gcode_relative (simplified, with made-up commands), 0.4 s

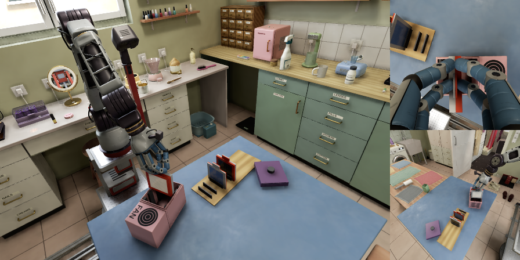R 765 24 224, 34 18 -92, 46 -89 0, 0, tips 18 -7 146, 18 7 146, -18 9 147, -18 -9 147. Base. Camera 1288 -168 725, -70 46 -56, 60 80 -9

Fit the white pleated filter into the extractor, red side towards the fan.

G91 G1 X3.0 Y1.7 Z-6.0 A0.5 B-0.4 C0.0 S0.0
